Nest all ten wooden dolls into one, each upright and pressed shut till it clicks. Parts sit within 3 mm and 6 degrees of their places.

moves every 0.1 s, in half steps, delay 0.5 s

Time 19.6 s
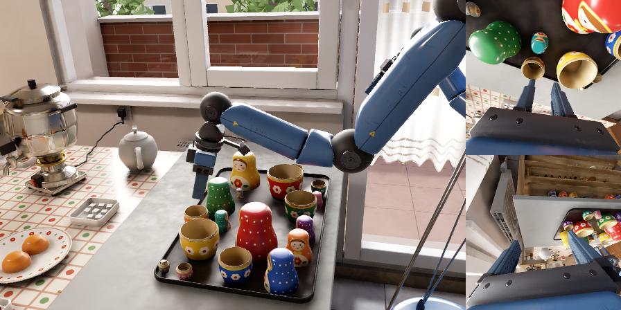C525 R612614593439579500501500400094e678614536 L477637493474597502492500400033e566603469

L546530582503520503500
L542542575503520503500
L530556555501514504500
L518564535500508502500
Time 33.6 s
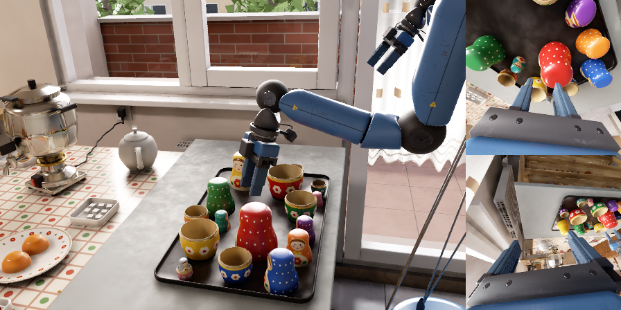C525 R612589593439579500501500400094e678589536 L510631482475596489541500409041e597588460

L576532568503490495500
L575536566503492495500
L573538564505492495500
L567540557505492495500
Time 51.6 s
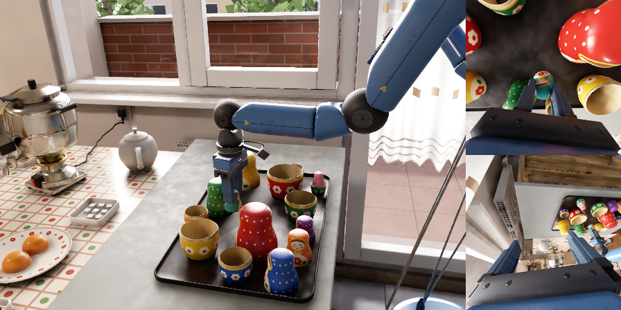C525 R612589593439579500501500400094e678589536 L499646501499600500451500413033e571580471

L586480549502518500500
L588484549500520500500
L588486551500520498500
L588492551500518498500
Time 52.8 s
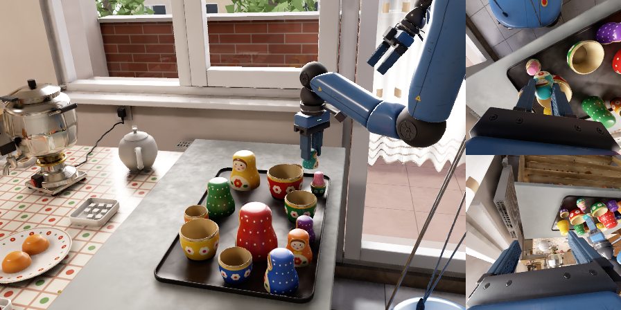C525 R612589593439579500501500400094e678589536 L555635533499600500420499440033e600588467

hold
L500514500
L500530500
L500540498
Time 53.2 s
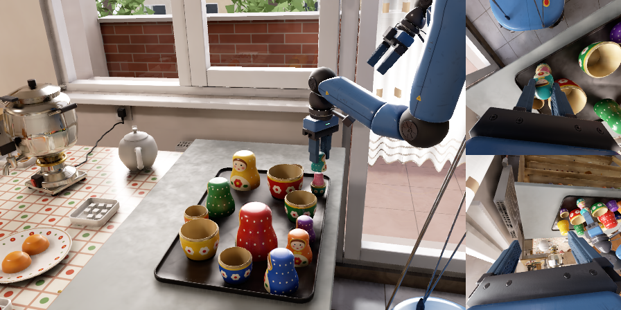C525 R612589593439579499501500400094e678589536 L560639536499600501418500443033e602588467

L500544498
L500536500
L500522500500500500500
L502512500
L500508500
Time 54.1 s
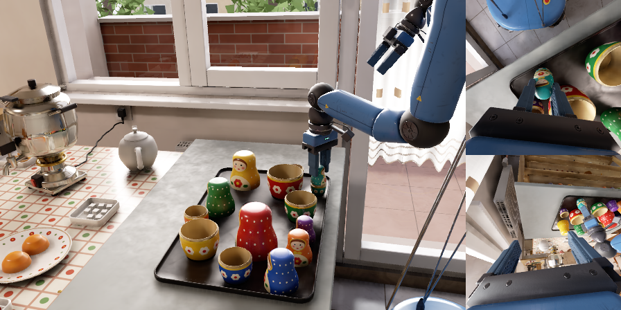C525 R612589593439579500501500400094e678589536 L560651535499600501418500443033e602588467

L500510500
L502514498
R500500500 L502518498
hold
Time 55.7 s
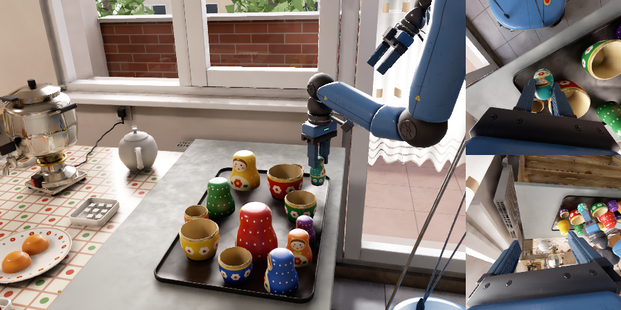C525 R612589593439579500501500400094e678589536 L559642537499600501419500442033e601588467

L477524538502492502500
L489526517502496502500
L497518505
hold
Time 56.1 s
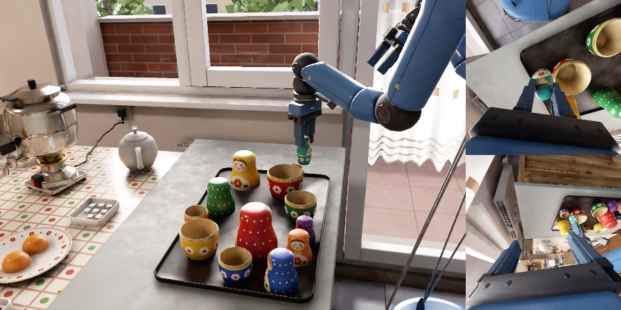C525 R612589593439579500501500400094e679589536 L550632552499600501425500433033e593584482

hold
hold
L502514500
L503528497
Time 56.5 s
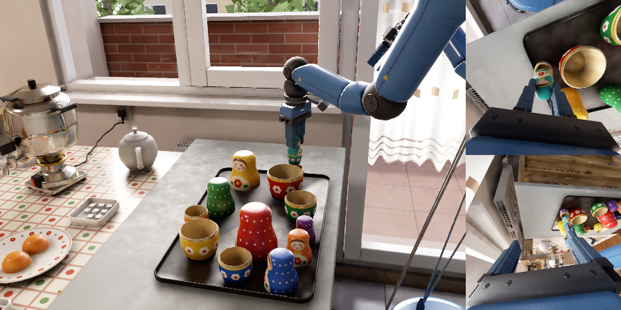C525 R612589593439579500501500400094e678589536 L545637559498600501429500430033e588580490

L503536497
L502540498
L500540498
L498534498
L498524498
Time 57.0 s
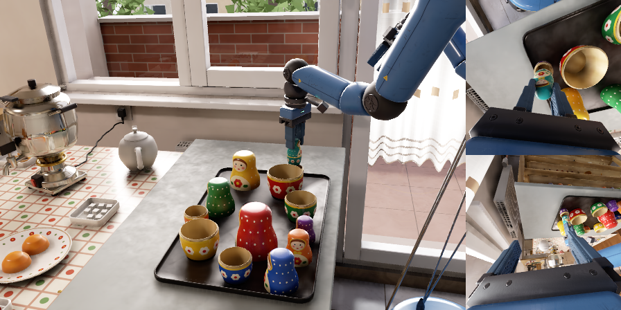C525 R612589593439579499501500400094e678589536 L545639559498600502429500430033e588580490

L498514498500500500510
L500508498
hold
hold
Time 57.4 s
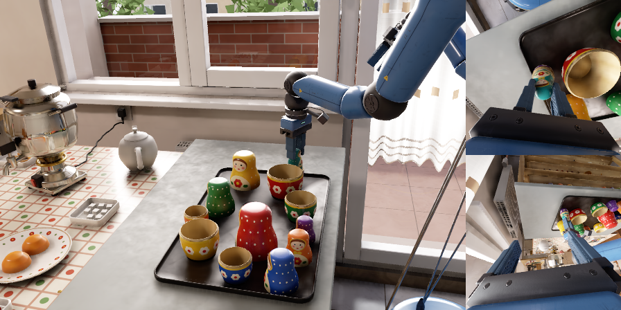C525 R612589593439579500501500400094e678589536 L546648559498600502429500430033e588580490

hold
hold
hold
hold
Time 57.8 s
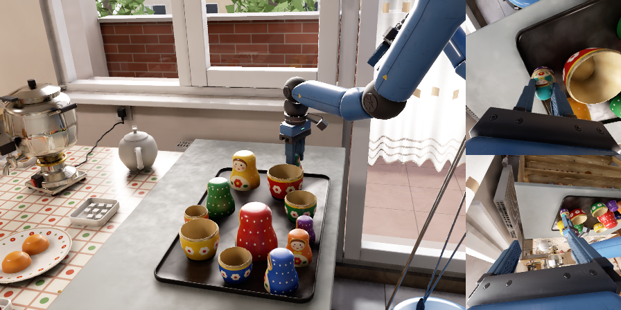C525 R612589593439579500501500400094e678589536 L545651558498600502429500430033e587580490

L500482500
L499462496500500500515
L500446482500506500500
L498438462500514502500
L496450435502524502500
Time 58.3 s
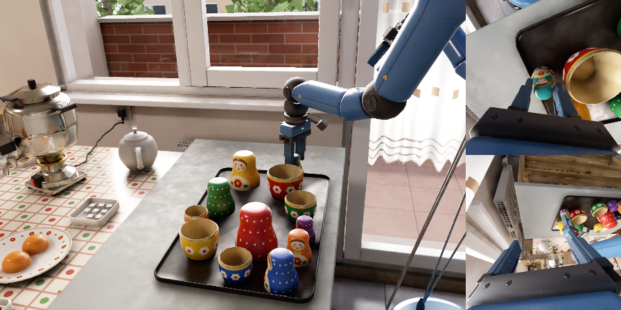C525 R612589593439579499501500400094e678589536 L545651558498600502429500430043e587580490

L496468413505534503500
L496480403505536503500
L495488401503536503500
L496496403503538503500
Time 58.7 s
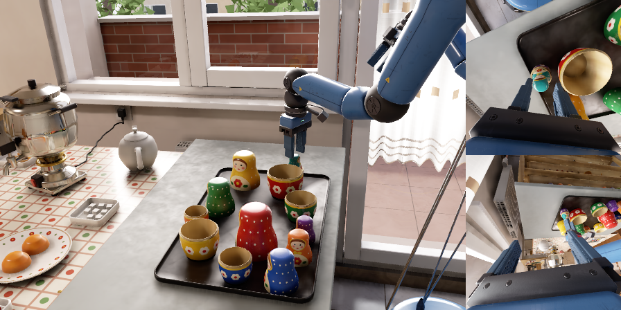C525 R612589593439579499501500400094e678589536 L545642556498600502426500432043e588581488

L496500405504538501500
L497502407504536501500
L496506405504536501500
L496510405504536501500
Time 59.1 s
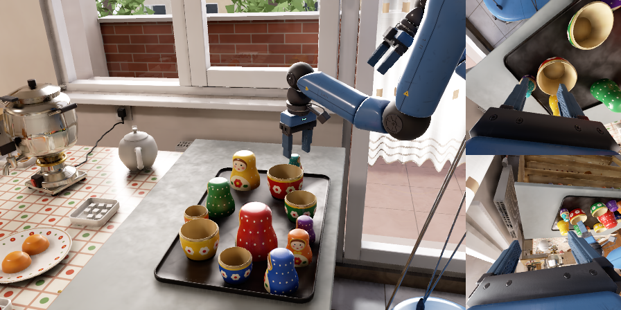C525 R612589593439579499501500400094e678589536 L544635537497600506412500452058e595586473

L496514405504536501500
L498518406504536501500
L499522408504536501500
L498530415504534501500
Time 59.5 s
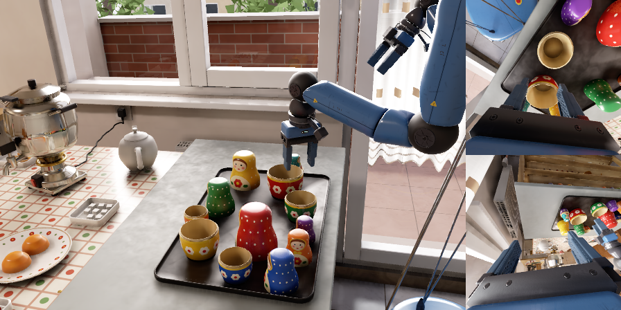C525 R612589593439579499501500400094e678589536 L543635516498599511402500479058e604589460

L496538425502530500500
L497540447500520500500
L498534472500510500500
L500520490
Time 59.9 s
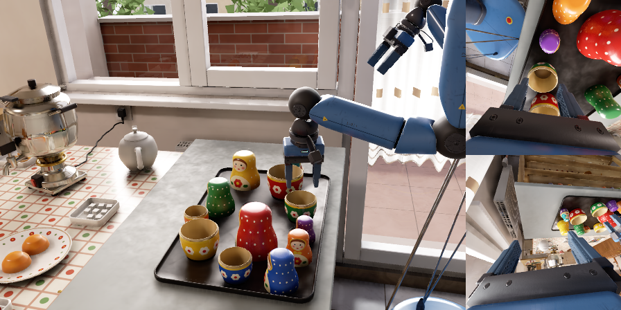C525 R612589593439579499501500400094e678589536 L542639495501599515400500506058e613589454

L500506498
hold
hold
L500514498
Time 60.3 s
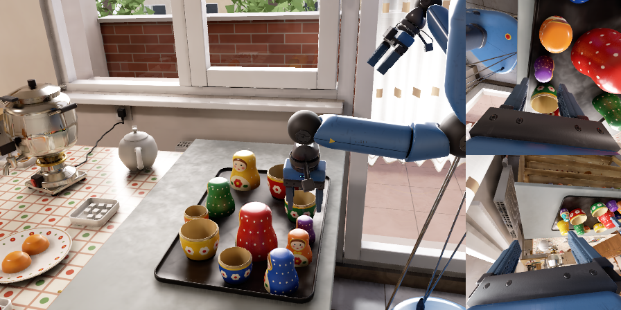C525 R612589593439579499501500400094e678589536 L542647481505598517403500525058e617589454

L500530498
L500540498
L500540498
L500528500
L500516500
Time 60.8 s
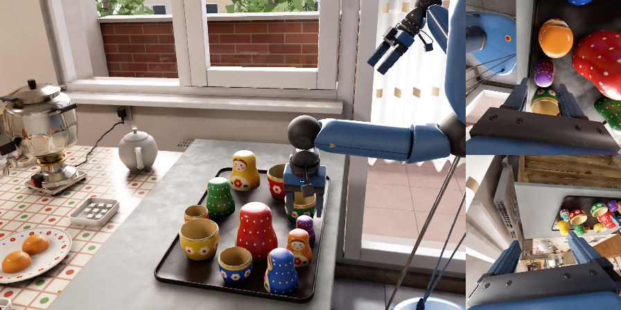C525 R612589593439579499501500400094e678589536 L541648480505598517403500526058e617589454

L500508500
hold
hold
L500498500500502500460
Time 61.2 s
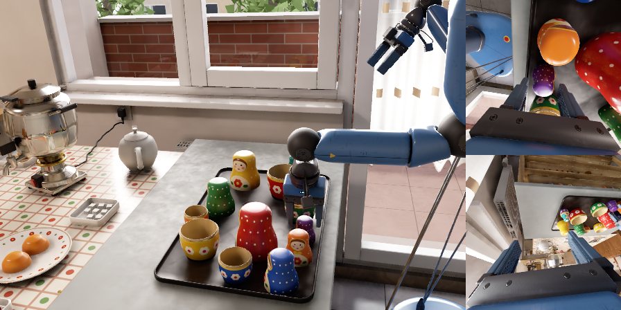C525 R612589593439579500501500400094e678589536 L541656479505598517403500526058e617589455

L500500500500502500460
L500500500500500500460
hold
L500498500500500500460
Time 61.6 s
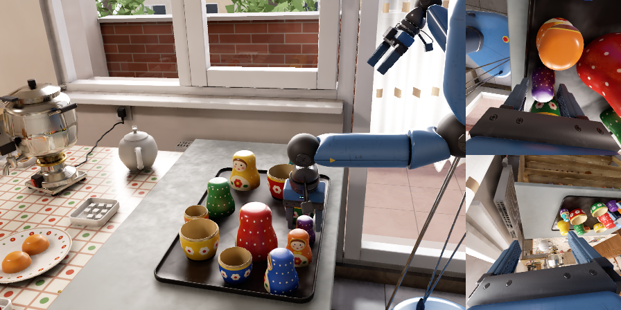C525 R612589593439579500501500400094e678589536 L541659480505598517403500526058e616589455

L500500500500500500460
L500500500
hold
hold
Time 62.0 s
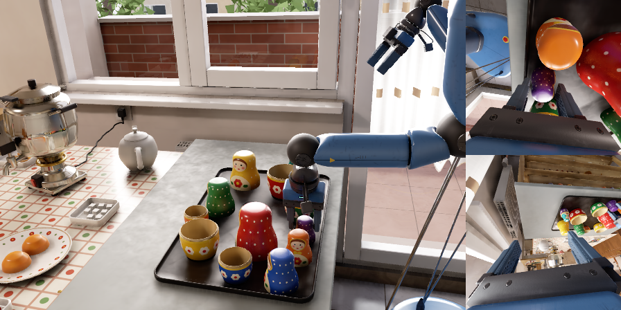C525 R612589593439579499501500400094e678589536 L541659480505598517404500526046e616589455

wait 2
L500480500
L500460500
L501438504
L501422512500498500500
L502420538500492500500
L504430569500486500500
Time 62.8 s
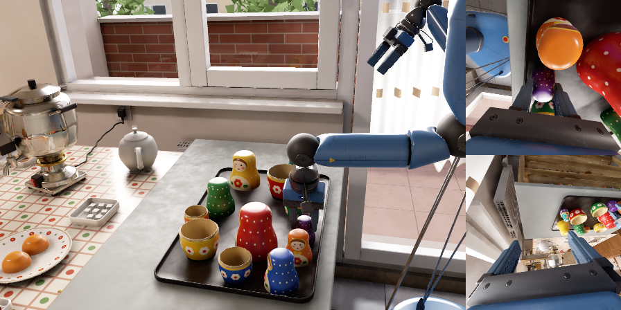C525 R612589593439579500501500400094e678589536 L541658480505598517404500526041e616589455

L502442587500484500500
L502454598502482498500
L503466602502482498500
L504472604502482500500
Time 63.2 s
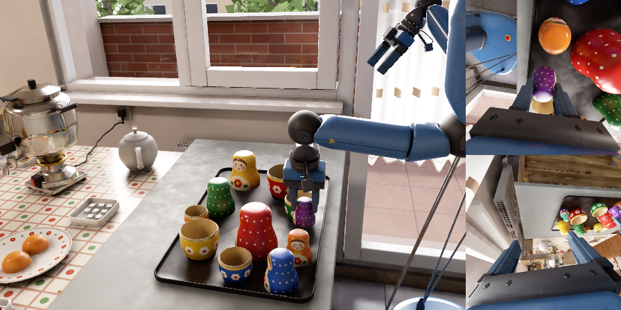C525 R612589593439579500501500400094e678589536 L541643482504598517403500525041e617589454

L504476605502480500500
L504480607502480500500
L504486607502480500500
L504492607502480500500
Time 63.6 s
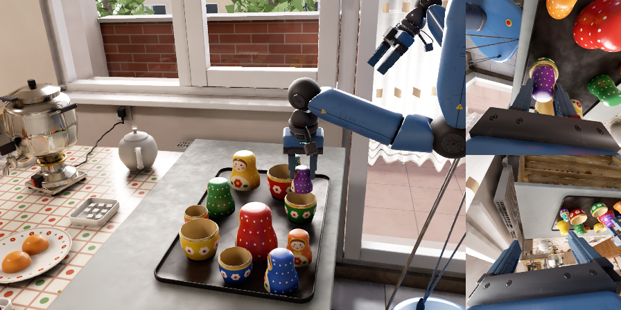C525 R612589593439579500501500400094e678589536 L542632501502599517401500512041e612589454

L504498607502480500500
L504502607502480500500
L504512597502480500500
L503522583502484500500
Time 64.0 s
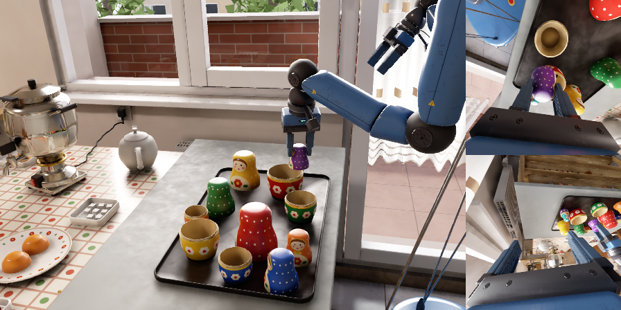C525 R612589593439579500501500400094e678589536 L543627524499599517400500497041e603589461

L502530559502490500500
L501530533500494500500
L500520510
hold
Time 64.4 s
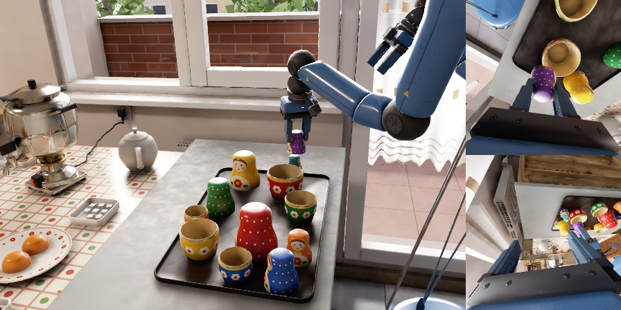C525 R612589593439579500501500400094e678589536 L545627548497598517402500482041e595586473

hold
L500498500
L500502500
L500516500
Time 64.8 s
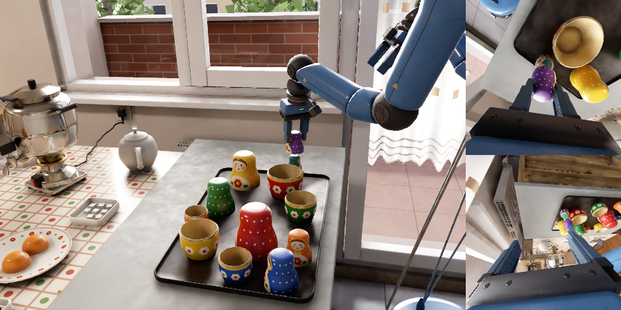C525 R612589593439579499501500400094e679589536 L545633559496599517403500474041e591584482

L500534500
L500548498
L500554498
L500544500
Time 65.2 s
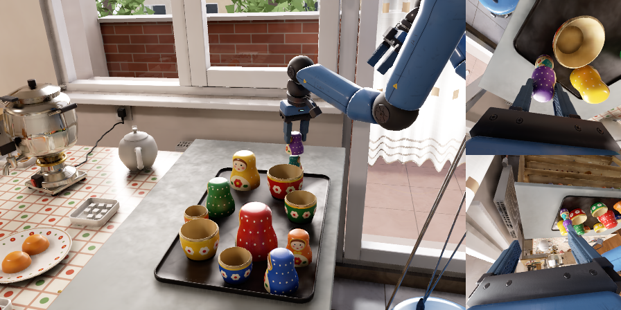C525 R612589593439579500501500400094e678589536 L545633559496598517403500475041e591584482

L500528500
L500516500
L502512500
hold
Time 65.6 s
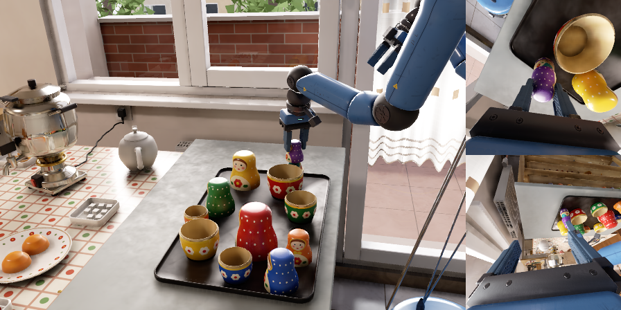C525 R612589593439579499501500400094e678589536 L545641558496598517403500475041e591584482

hold
hold
L500506500
L500510500
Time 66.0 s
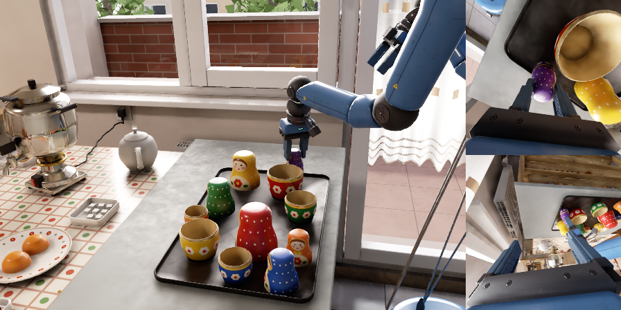C525 R612589593439579500501500400094e678589536 L545648558496598517403500475041e591584482

L500514500
L500518498500500500500
hold
hold
hold
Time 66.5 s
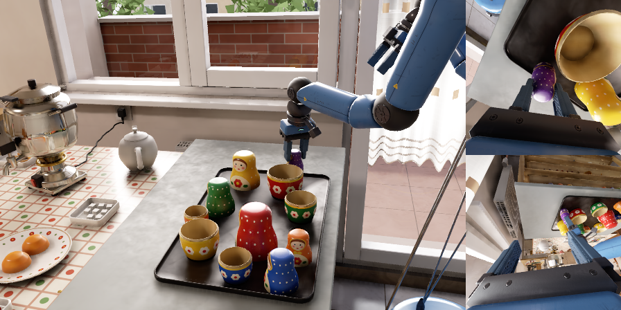C525 R612589593439579500501500400094e678589536 L545648559495598517403500475041e591584482

L500496498
L500478498
L500446502
L500424500
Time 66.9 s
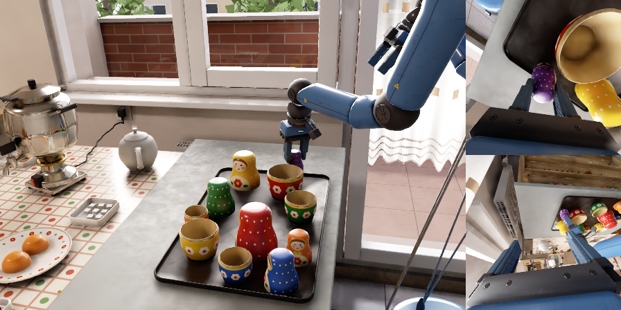C525 R613589593438579500501500400094e679589536 L545649559495598518403500475041e591584482

L494412493500496500500
L483410485500490500500
L458428468500480500500
L436452450500472500500
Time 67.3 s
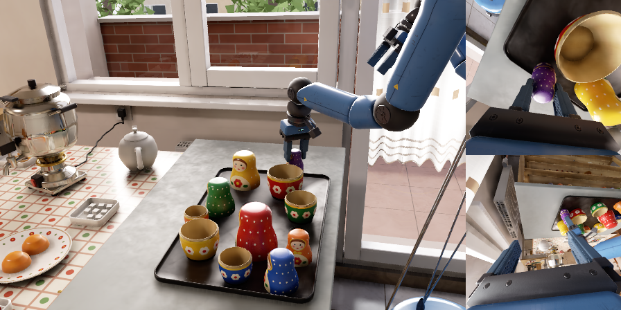C525 R612589593439579499501500400094e679589536 L545647558495598517403500475041e592584481

L428470442500468500500
L426478440500464500500
L426484440500464500500
L428488440500466500500
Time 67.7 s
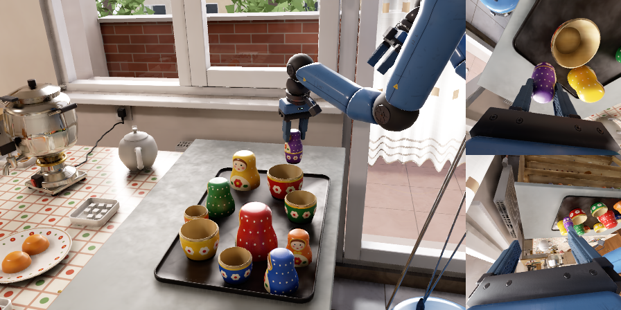C525 R612589593439579499501500400094e678589536 L543629557495598517404500471041e591584481

L428492440500466502500
L428494440498464502500
L428496440498464500500
L428498440500466500500
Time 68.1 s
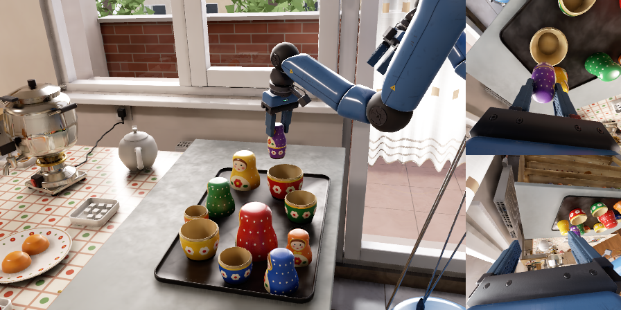C525 R612589593439579499501500400094e678589536 L528621545491598516414500449041e587584479

L428502440500466502500
L426504440500466502500
L428508440500466500500
L428510440500464500500
